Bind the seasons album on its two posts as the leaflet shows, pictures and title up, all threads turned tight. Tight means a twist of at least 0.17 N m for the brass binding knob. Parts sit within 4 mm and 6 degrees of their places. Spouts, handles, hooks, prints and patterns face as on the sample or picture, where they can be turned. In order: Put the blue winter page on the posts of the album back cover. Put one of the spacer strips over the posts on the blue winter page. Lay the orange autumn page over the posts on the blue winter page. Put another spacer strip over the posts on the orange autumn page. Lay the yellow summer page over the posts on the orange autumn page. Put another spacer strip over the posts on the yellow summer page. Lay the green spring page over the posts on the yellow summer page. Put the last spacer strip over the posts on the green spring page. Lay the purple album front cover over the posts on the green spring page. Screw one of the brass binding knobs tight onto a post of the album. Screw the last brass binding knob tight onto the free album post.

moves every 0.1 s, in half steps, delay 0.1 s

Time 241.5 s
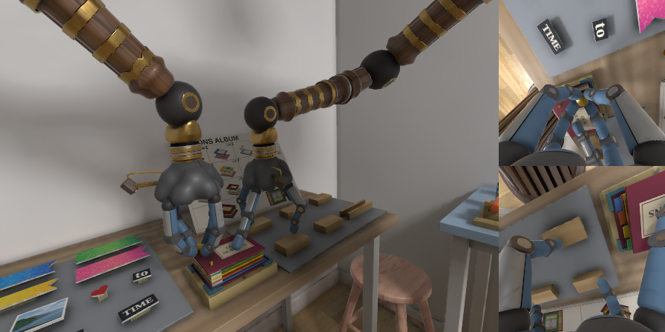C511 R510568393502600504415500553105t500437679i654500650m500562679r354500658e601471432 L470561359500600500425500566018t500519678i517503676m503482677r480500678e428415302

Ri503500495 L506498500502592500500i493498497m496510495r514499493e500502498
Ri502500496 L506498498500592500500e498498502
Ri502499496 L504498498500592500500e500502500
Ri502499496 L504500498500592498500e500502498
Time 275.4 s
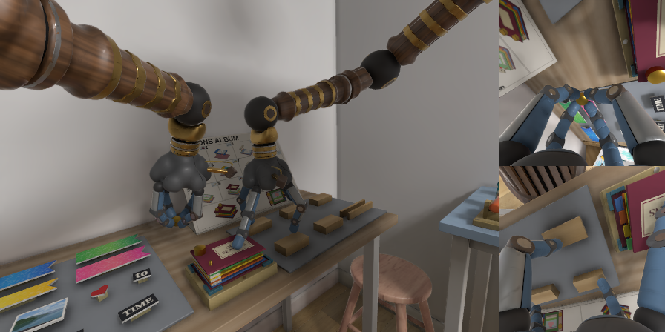C511 R510568394502600503415500552105t500437679i653500651m500562679r354500658e601471432 L454555381469592523583538458018t500519678i518500678m500482678r481500678e454464266

Ri502500496 L542494443518436484500e478446487
Ri502500496 L542498441515434480500i491500496m499509496r509501496e480450489
Ri502500496 L542496441513434478500e480448491
Ri502500496 L542492443507434474500e474444501
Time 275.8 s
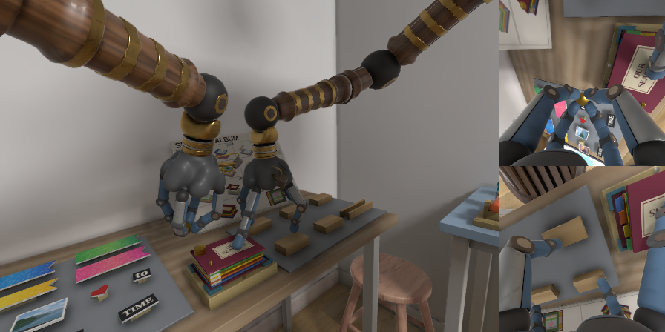C511 R510568394502600503415500553105t500437679i653500651m500562679r354500658e601471432 L464555368471594520596527508018t500519678i518500678m500482678r481501678e450452262

Ri502500496 L540490445501434468500e466434511
Ri503500496 L538488445495434466500e470436511
L539488447491434466500e486454496
L537490453491440470500e502478486
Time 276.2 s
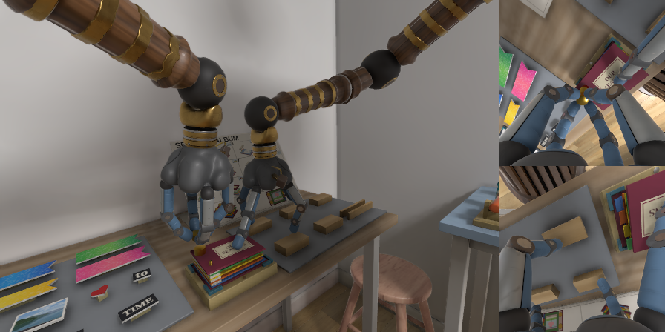C511 R510568394502600503415500553105t500437679i653500651m500562679r354500658e601471432 L473553355487599508583506555018t500520678i518500678m500482678r481501678e446440262

L531494459489450476500e500482486
L521496469491464482500e496482500
L512500484494480490500e494490504
L506502494496492496500e494496504
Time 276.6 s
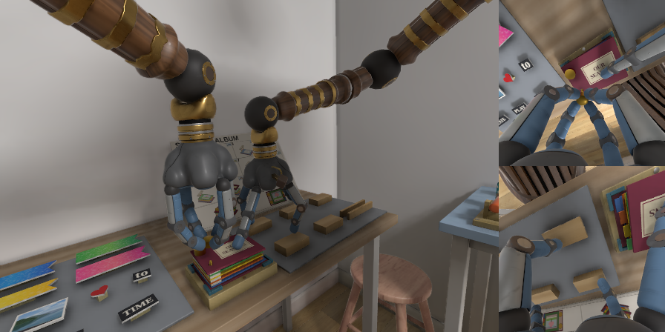C511 R510568393502600504415500553105t500437679i653500651m500562679r354500658e601471432 L478552349499600501564500576018t500520678i518500678m500482678r481501678e446438260

L504500498498498498500
hold
hold
Lt500493497i491501495m501508496r510500495
hold
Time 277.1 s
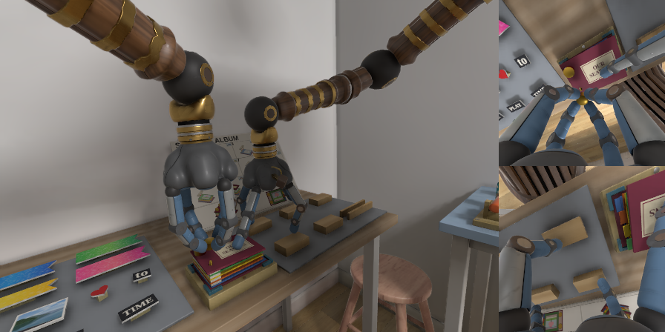C511 R510568394502600503415500553105t500437679i653500650m500562679r354500658e601471432 L478553348500600500564500577018t500520678i518500678m500482678r481501678e446437260

hold
L500510498
L498524496
L498526496
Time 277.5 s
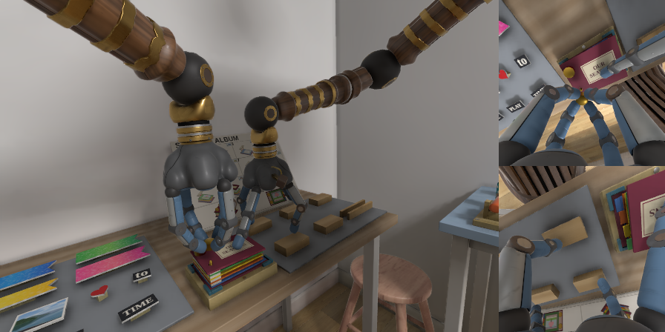C511 R510568394502600503415500553105t500437679i653500650m500562679r354500658e601471432 L478554348500600500564500577018t500519678i518501678m501482678r481500678e446439260

L500522498
L502516498
L504510498
L504506500
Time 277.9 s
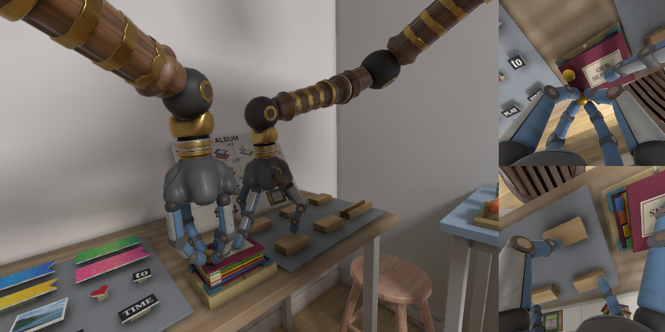C511 R510568394502600504415500553105t500437679i653500650m500562679r354500658e601471432 L477560348500600500564500577018t500519678i518501678m501482678r481500678e447442260

L502506500
L502506500i490500495m499509495r509501495
L502506498
L502502498
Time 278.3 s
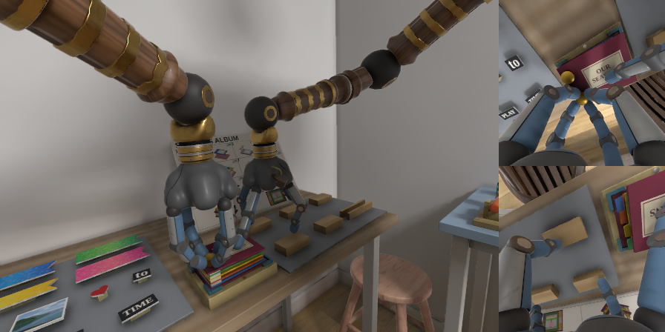C511 R510568394502600504415500553105t500437679i653500650m500562679r354500658e601471432 L478561348500600500564500577018t500519678i518501678m500482678r481500678e447443261

hold
hold
Ri502499496 L502502498500548500500t500492495i488500494m499510495r511501494e463458543
Ri502499496 L502502498500598500500t500491495m499511494r512501494
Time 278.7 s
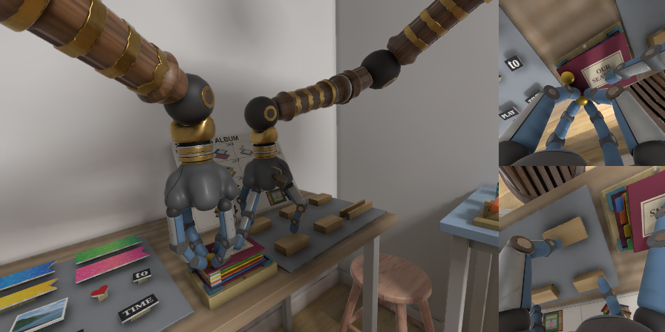C511 R510568393502600504415500553105t500437679i653500650m500562679r354500658e601471432 L478561348500600500575500567018t500519678i518501678m500482678r481501678e444439264

L502502500500610500500i488500493e435412600
Ri502500496 L502500500500606500500m500511494
Ri502500496 L502500498500602500500e470452565
L502500498500598500500e491486522
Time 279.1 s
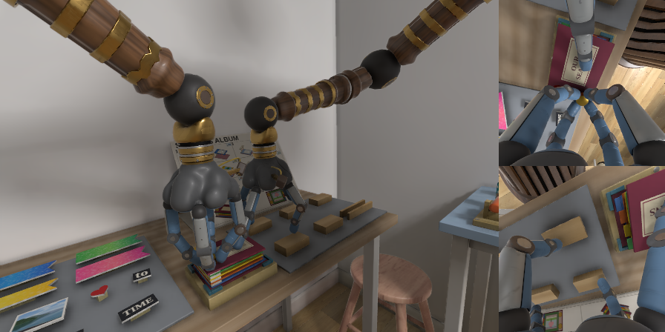C511 R510568394502600503415500553105t500437679i653499650m500562679r354500658e601471432 L478561348500600500600500491017t500519677i518500677m500482678r481501678e433424282

Ri502500496 L502500496500594500500e498498506
Ri502500496 L502500496500592500500e500500502
Ri502501496 L502500498500592500500e500502504
Ri502501496 L502500498500592500500e500502504
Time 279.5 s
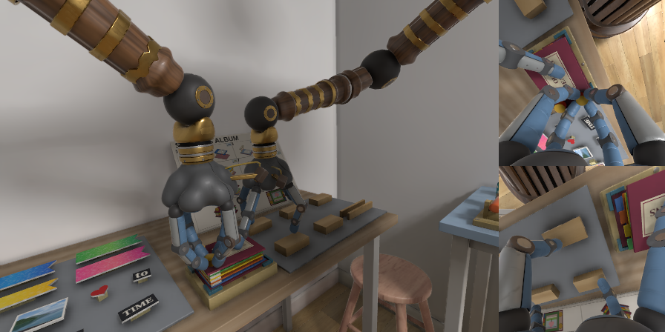C511 R510568393502600504415500553105t500437679i653500650m500562679r354500658e601471432 L478561348500600500569500428017t500519677i518500678m500482678r481501678e433424282

Ri502500496 L502500500500592500500e498498502
Ri502500497 L502500498500592500500e500502506
L500500498500592500500e500502504
L500500498500592500500e500502502
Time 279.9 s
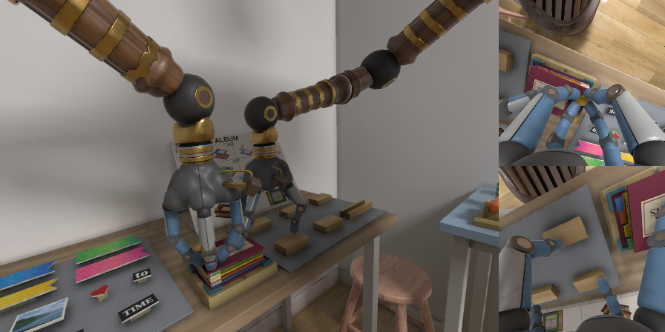C511 R510568394502600504415500553105t500437679i653500650m500562679r354500658e601471432 L478561348501600500496500400017t500519677i518500678m500482678r481501678e433424282

Ri502500497 L500500498500592500500e500502504
Ri502500497 L500500500500592502500e500504502
L500500500500592502500e500504502
L502500498500592500500e498500506
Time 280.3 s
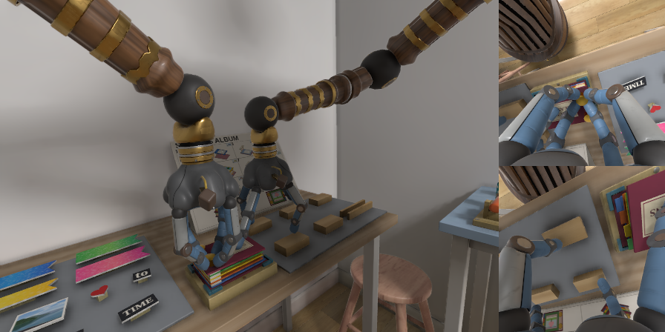C511 R510568394502600504415500553105t500437679i653500651m500562679r354500658e601471432 L478561348500600500438500421018t500519677i518500678m500482678r481501678e433424282

L502500498500592500500e498498502
L502500498500592500500i488501494r512500494e500502502
L502500498500592500500e500502500
Ri502500496 L502500498502592500500e500500502
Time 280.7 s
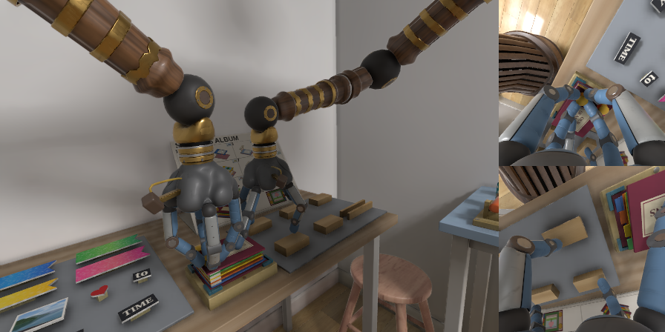C511 R510568394502600503415500553105t500437679i653500651m500562679r354500658e601471432 L478561348501600499402500481018t500519677i518500678m500482678r481500678e433424282

Ri502500496 L502500498502592500500e500500502
Ri502500496 L502500500500592500500e500504502
Ri502500496 L502500500500590500500e500504504
Ri502500496 L502500500502590500500e500500502
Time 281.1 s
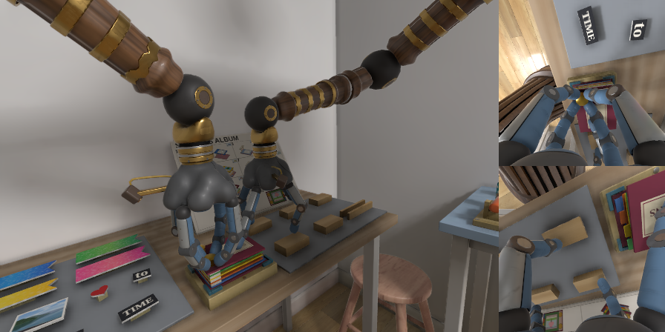C511 R510568394502600503415500553105t500437679i653500651m500562679r354500658e601471432 L478561348501600500413501550017t500519677i518500678m500482678r481500678e433424282

L502500498502592500500e500500504
L502500498500592500500e500502502
L502500500500592500500e500504504
Ri502499496 L502500500502592500500e500500500
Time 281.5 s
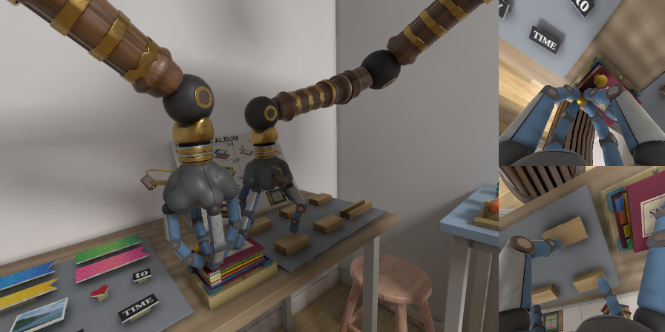C511 R510568394502600503415500553105t500437679i653500651m500562679r354500658e601471432 L478561348501600499467501594017t500519677i518500678m500482678r481500678e433424282

Ri502499496 L502500498502592500500e500500500
Ri502499496 L502500498500578500500e500502500
Ri502500496 L502498500500540500500
Ri502500496
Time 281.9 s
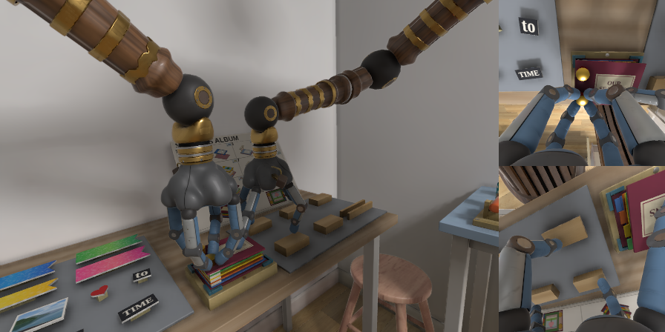C511 R510568394502600503415500553105t500437679i653500651m500562679r354500658e601471432 L478561348501600500520500598017t500519677i518500678m500482678r481500678e433424282

Ri502500496
Ri502500496 L502500498500500502500
Ri502500496 Li489501494m501511494r512499493
Ri502500496 L502500498500500500500
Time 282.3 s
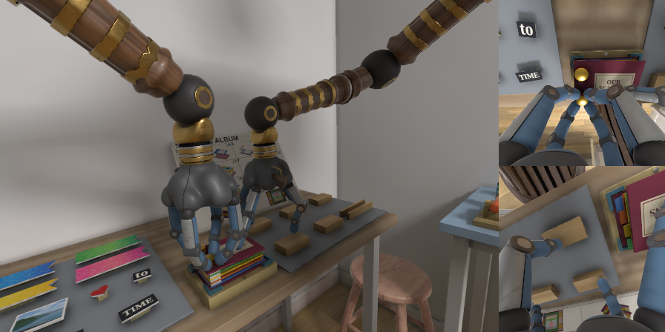C511 R510568394502600503415500553105t500437679i653500651m500562679r354500658e601471432 L478561348500600500520500598017t500519678i518500678m500482678r481500678e433424282

Ri503500496
hold
Lt500495498i493500497m500507497r507500497
L502498500t500499500i499500500m500501500r501500500
Lt500501500i501500500m500499500r499500500
Ri503500495 L502496498t500501499i501500499m500499499r499500499
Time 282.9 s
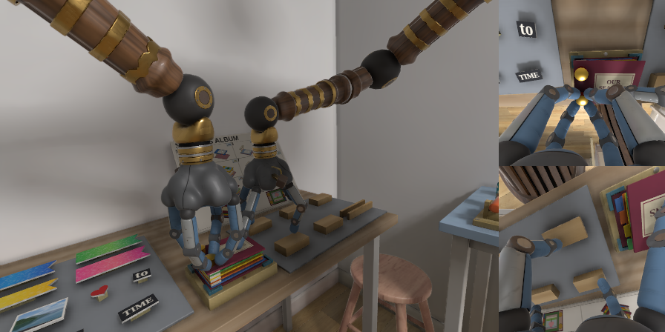C511 R510568394502600503415500553105t500437679i653500651m500562679r354500658e601471432 L477561348500600500520500598019t500520678i519501678m500481678r480500678e433424282

Ri503500495 L502494498500482500500t500502499i502500499m500498499r498500499
Ri503500495 L504488500500438500500t500502500i503500500m500497500r498500500e526540439
Ri503500496 L504486498500404500500t500503500r498500500e547568409
Ri502500496 L504492496500392502500t500502500i503500500m500497500r498500500e557582408
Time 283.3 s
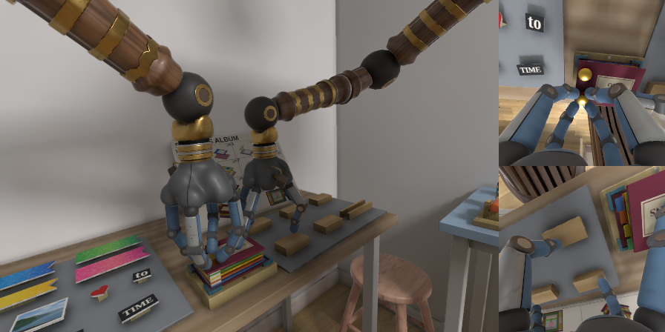C511 R510568394502600503415500553105t500437679i653500650m500562679r354500658e601471432 L477559348501600500488500599024t500522678i522501678m500478678r478500678e439431270

Ri502500496 L504498498500394502500t500502501i503500501m500497501r498500501e558580428
Ri503500496 L502500500500400500500r498500501e535546463
L502498502500406500500t500502501m500498501r498500501e510514492
Ri503499495 L502500502500410502500i501499500e500504504
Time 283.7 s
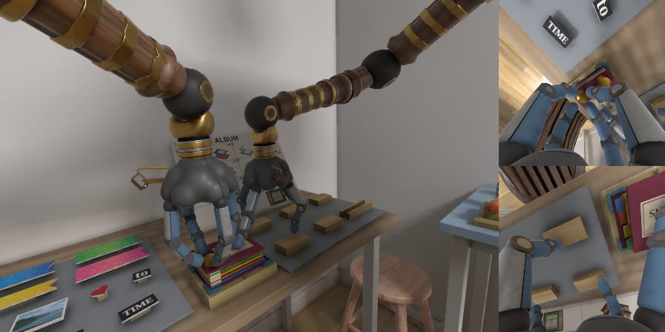C511 R510568393502600504415500553105t500437679i652500651m500562679r354500658e601471432 L477559348501600500420501560030t500525679i525501679m500475679r476500678e447442260

Ri503499495 L504500500498410502500e496500504
Ri503500495 L504498498500408500500e498498504
Ri503500496 L504498498500408500500e498498502
Ri502500496 L502498498500410500500e498498504
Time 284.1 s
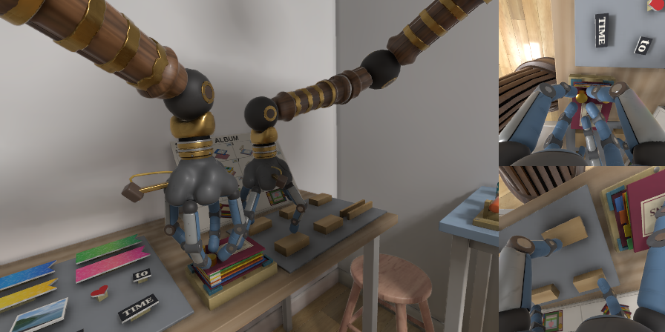C511 R510568394502600503415500553105t500437679i653500650m500562679r354500658e601471432 L478559348500600500400500494032t500526679i525500678m500475679r475500679e447442260

Ri502500496 L502498498500410500500e498498504
Ri502500496 L502498498500408500500e498500504
Ri502500496 L502498500500408500500e498500504
Ri502500496 L502498500500408500500e498500504
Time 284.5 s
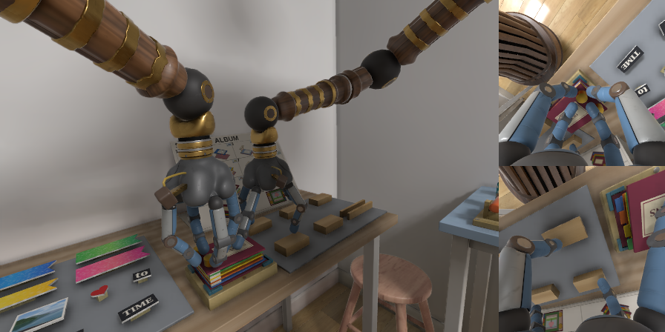C511 R510568394502600503415500553105t500437679i653500650m500562679r354500658e601471432 L478559348500600500428500430032t500526679i525500678m500475679r475500679e447442260

Ri502500496 L502500498498408500500e496498502
Ri503500496 L502500498500410500500e498500504
L502498500500410500500e498498504
Ri503500495 L504498498500408500500e498498504
